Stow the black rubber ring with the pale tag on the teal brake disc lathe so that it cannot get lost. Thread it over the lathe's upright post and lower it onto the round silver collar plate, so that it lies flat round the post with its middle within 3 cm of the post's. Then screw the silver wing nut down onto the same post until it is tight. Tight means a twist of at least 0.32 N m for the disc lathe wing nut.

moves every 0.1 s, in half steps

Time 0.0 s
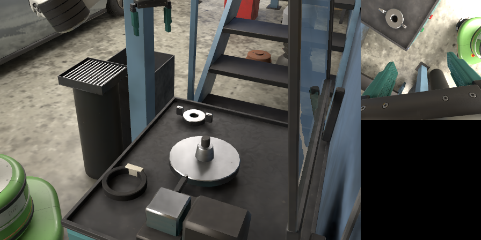C533 R481604543506599488407501463094e433566479

R500500500500500500460
R501502494500500500460
R502508484500500500460e483496494
R506518466500498498500e462484489
R508526450499496498500e443476482
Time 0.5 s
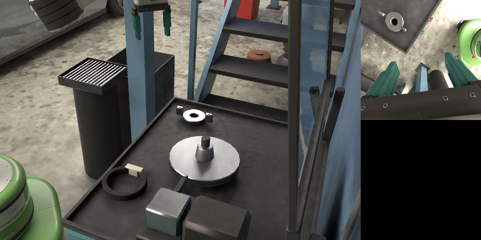C533 R482607538506599488407501462081e429565478

R509536430497494495464e426470482
R510544416498492493500e420488481
R508546407496490491500e421522477
R505548404494488490500e426550476
R499548403493484488500e419560478
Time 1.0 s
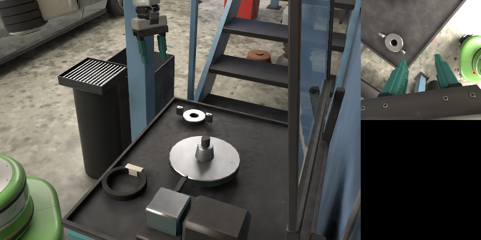C533 R484619516513598486411505454050e410566473

R494546404491480486500e410562482
R491546403490478483500e407560492
R486544404486478482500
R482544405484476482500
R479540408484474482500
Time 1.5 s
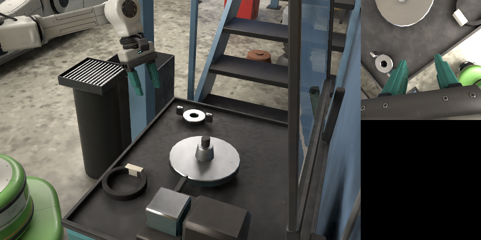C533 R480630491531593480424511436050e385582471

R476538414482474481500
R473536417480474479500
R471534423478474480500
R470532427478474480500
R469528433478474482500
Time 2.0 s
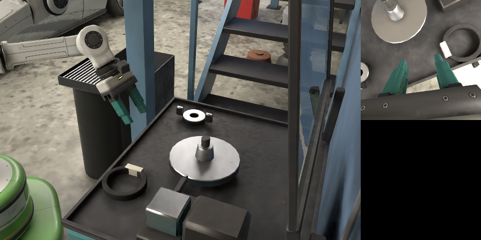C533 R473640470551582474443510418050e360596478

R468526437478476482500
R470524443477480484500
R472520452481482485500
R480514464484486488500
R485510476490490491500
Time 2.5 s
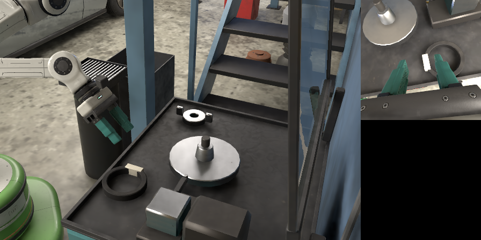C533 R466645458565570470458501409050e344605489

R493506488
R496502493498498500500
hold
hold
R501502502500500500494
R504508501
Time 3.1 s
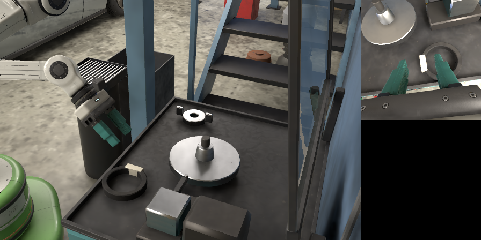C533 R466645457566569470460500409050e343606490

R507518498
R512532495
R518544494
R522556493
R525562492
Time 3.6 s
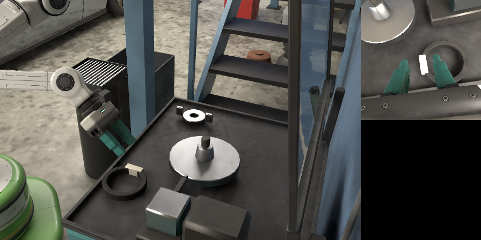C533 R469655456566569471460500409044e347612490

R523560491
R518556492
R514544493
R511534497500500498460
R507522498500500498460
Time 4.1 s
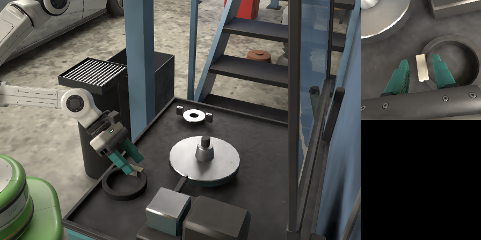C533 R474667454566569471460500408044e352621491

R505514497500500500460
hold
R500502500500500500465
hold
R500500502
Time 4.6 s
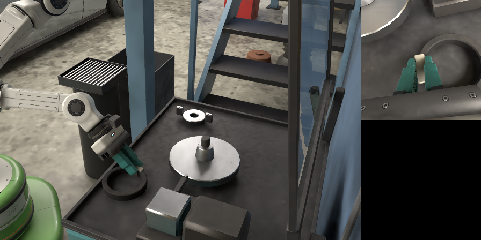C533 R475670453567568471460500408018e353622491

hold
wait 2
R501490502e502502500
R505476503
R515456506
R529444509498502500500
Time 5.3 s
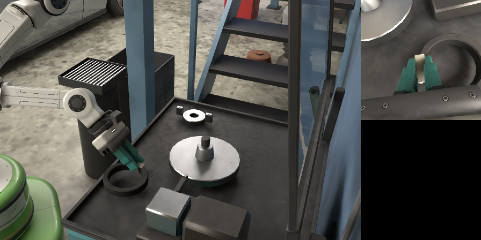C533 R476665454567568471460501408017e354621490

R546434515500504500500
R561426521500504500500
R574424526500504502500e571478460
R582426528498504500500e586478461
R584430528498506500500e591472462
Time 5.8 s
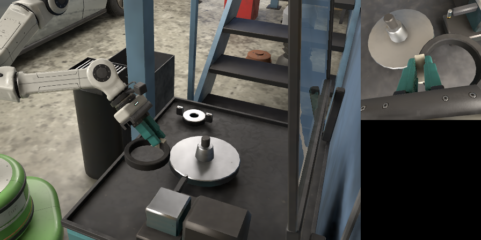C533 R492647460565569469457500410017e369615480

R584436528498506500500e594470467
R586448529500504500500e597474474
R586462529500504500500
R586478529500504500500
R586492529498504500500
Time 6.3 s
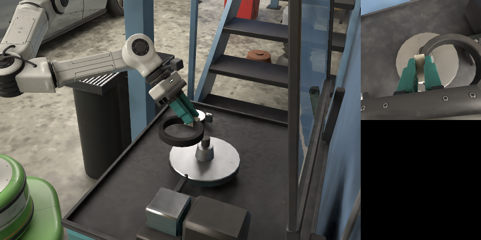C533 R515636467564569466453500412017e394608474

R578500527499504498500
R567504522
R548504516500502500500
R530502511
R515500506
